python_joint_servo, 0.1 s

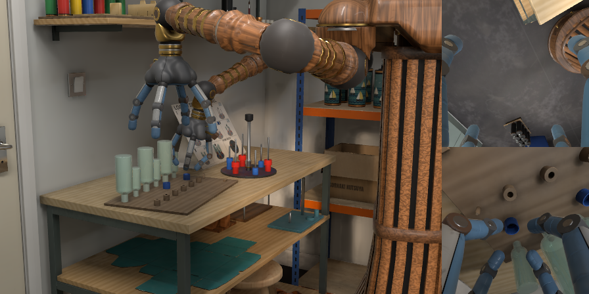R joints 48 92 -108 112 73 -64 53, 685 -194 891, 23 6 -97, 94 26 24, 58, tips 0 -39 179, 39 0 179, 0 39 179, -39 0 179. L joints 84 96 -75 123 103 -99 130, 502 447 1136, 0 0 -100, 0 -100 0, 195, tips 0 110 179, 110 0 179, 0 -110 179, -110 0 179. Torso joints 309. Base. Camera -25 1847 1357, 27 -95 -18, -96 -27 0
right.servo_j([0.844, 1.614, -1.881, 1.961, 1.281, -1.112, 0.934])
right.gripper.move(0.058)
right.move_thumb(0.000, -0.039, 0.179)
right.move_index(0.039, 0.000, 0.179)
right.move_middle(0.000, 0.039, 0.179)
right.move_ring(-0.039, 0.000, 0.179)
left.servo_j([1.473, 1.675, -1.306, 2.147, 1.804, -1.732, 2.277])
left.gripper.move(0.195)
left.move_thumb(0.000, 0.110, 0.179)
left.move_index(0.110, 0.000, 0.179)
left.move_middle(0.000, -0.110, 0.179)
left.move_ring(-0.110, 0.000, 0.179)
torso.move(0.309)
base.move(0.000, 0.000, 0.000)

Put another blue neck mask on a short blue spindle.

right.servo_j([0.844, 1.604, -1.889, 1.957, 1.269, -1.108, 0.936])
right.gripper.move(0.050)
right.move_thumb(0.000, -0.034, 0.179)
right.move_index(0.034, 0.000, 0.179)
right.move_middle(0.000, 0.034, 0.179)
right.move_ring(-0.035, 0.000, 0.179)
